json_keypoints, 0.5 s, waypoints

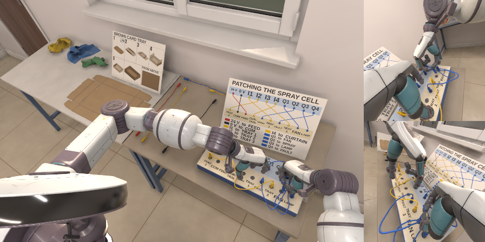R 655 -311 107, -17 14 -98, 71 70 -3, 0, tips 24 45 134, 28 65 136, 9 56 78. L 620 -187 146, -9 -10 -99, -71 70 0, 49, tips 21 -10 153, 21 -105 155, 9 -55 92. Base. Camera 165 -299 1084, 46 43 -78, 54 -83 -14
{"right": {"points": [675.7, -327.5, 224.5, 648.2, -318.2, 107.7, 662.4, -304.2, 107.2], "thumb": [24.1, 45.2, 133.7], "index": [28.0, 64.8, 135.9], "middle": [8.9, 56.1, 78.2]}, "left": {"points": [631.5, -175.4, 264.7, 595.9, -162.7, 145.7, 645.1, -211.4, 145.9], "thumb": [21.3, -10.3, 153.4], "index": [21.4, -105.1, 154.8], "middle": [8.9, -54.8, 92.4]}, "base": [0.0, 0.0, 0.000]}

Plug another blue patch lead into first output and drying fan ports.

{"right": {"points": [677.6, -324.9, 219.2, 650.1, -315.6, 102.3, 664.3, -301.6, 101.8], "thumb": [24.5, 50.4, 131.2], "index": [29.0, 59.2, 132.4], "middle": [8.9, 55.5, 78.8]}, "left": {"points": [631.9, -175.7, 264.6, 595.8, -162.6, 145.7, 645.0, -211.6, 145.7], "thumb": [21.8, -9.7, 153.2], "middle": [8.9, -54.8, 92.2]}, "base": [0.2, 0.0, 0.000]}
